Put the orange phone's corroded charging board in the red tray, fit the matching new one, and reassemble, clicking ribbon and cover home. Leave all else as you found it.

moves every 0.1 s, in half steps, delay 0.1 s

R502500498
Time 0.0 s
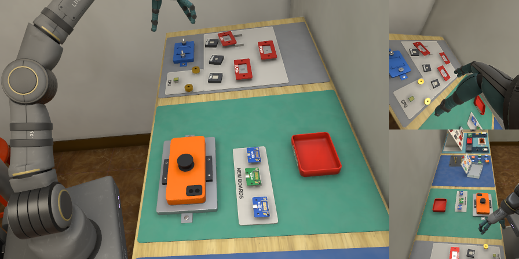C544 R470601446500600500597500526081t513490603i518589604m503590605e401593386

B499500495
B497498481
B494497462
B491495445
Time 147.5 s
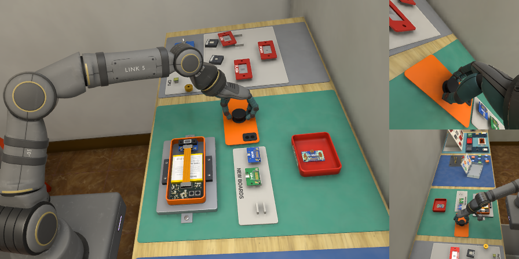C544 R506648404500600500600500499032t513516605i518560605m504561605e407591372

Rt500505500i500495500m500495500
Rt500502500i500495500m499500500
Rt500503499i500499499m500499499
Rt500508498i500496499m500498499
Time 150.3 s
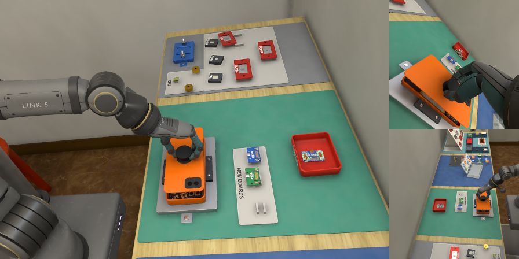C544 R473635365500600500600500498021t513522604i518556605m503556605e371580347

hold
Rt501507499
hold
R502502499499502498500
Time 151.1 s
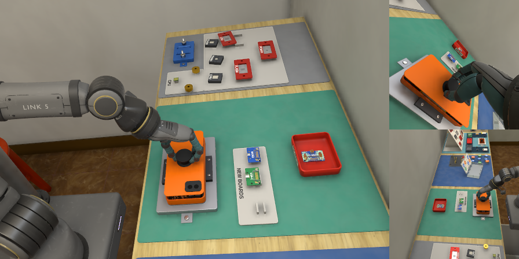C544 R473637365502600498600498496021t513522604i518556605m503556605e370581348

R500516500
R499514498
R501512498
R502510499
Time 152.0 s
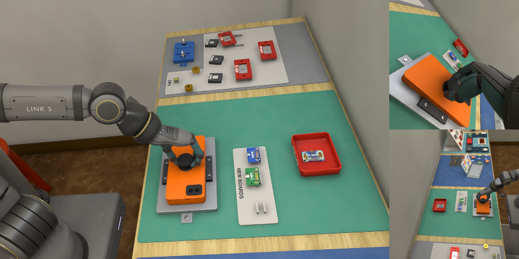C544 R473641365504600497600496495021t512522604i518556605m503556605e370581349

Rt502510498i500492498m500497499
hold
Ri500491498
hold
hold
R501512498
R501514498
hold
R500516500
hold
R502516499
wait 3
R502508499
R500502500t501511497i499492498
R500498500
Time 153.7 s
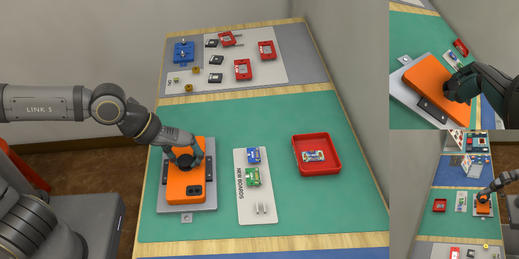C544 R473641365504600497600496495021t512522604i518555605m503555605e370581349

R500496500
hold
Rt502509498i500493498m501498499
Rt502510498i500492498
hold
R502496499m500497499
hold
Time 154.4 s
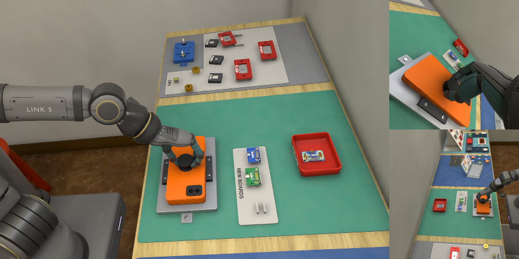C544 R473641365504600497600496495021t512522604i518556605m503556605e370581349

R502500499
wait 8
Rt501505499i500496499m500499500
Rt500499500i500501500m500501500
hold
Rt500498500i500502500m500502500
Rt500498500i500502500m500502500
Rt500496500i500503500m500504500
Rt501490500i500510500m500509500
Rt501486500i500512500m500511500
Rt501487500
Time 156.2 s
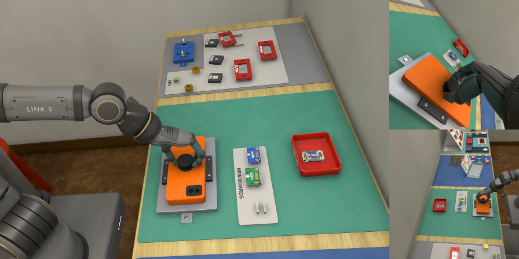C544 R473641365504600497600496495032t512517604i518561606m503562605e370581349

Rt500490500m500505500
Rt500494500
Rt500497500
R501488498t500499500
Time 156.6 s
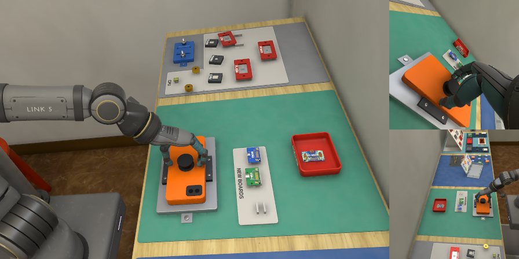C544 R473641365504600497600496495054t513504604i518571606m503570605e370581349

R501468498t500503500
R498442499t500505500
R494418500
R485404500
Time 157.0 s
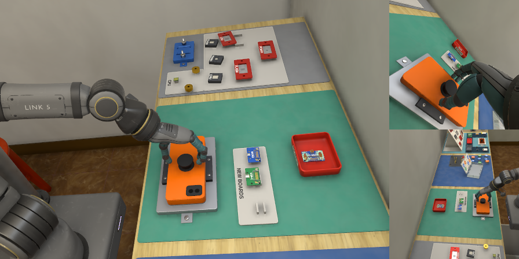C544 R473638365504600497600496495053t513505604i518571605m503570605e369581349

R479398500
R475408499t500501500
R477424498
R483446499
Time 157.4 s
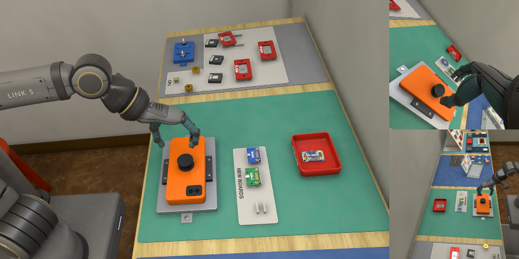C544 R471623365504600497600496495051t513507604i518571605m503570605e366583348

hold
hold
hold
hold
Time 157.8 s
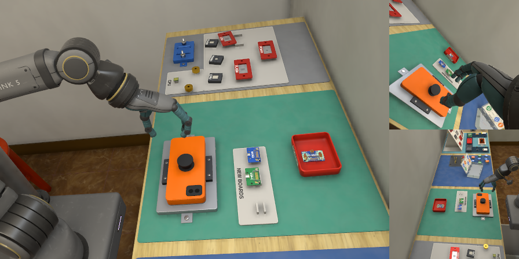C544 R468617365504600497600496495050t513508604i518571605m503570605e365583347

hold
hold
hold
hold
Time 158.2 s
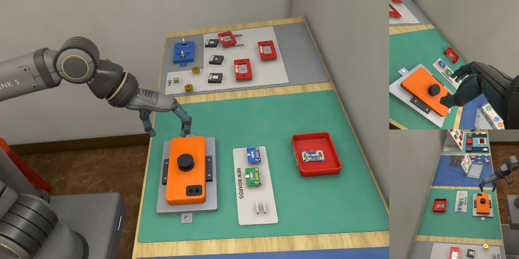C544 R468617365504600497600496495050t513508604i518571605m503570605e365583348

hold
hold
hold
hold
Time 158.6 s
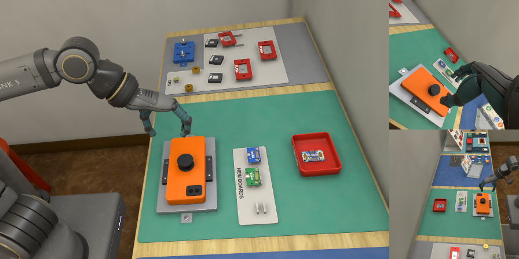C544 R468617365504600497600496495050t513508604i518571605m503570605e365583348

done
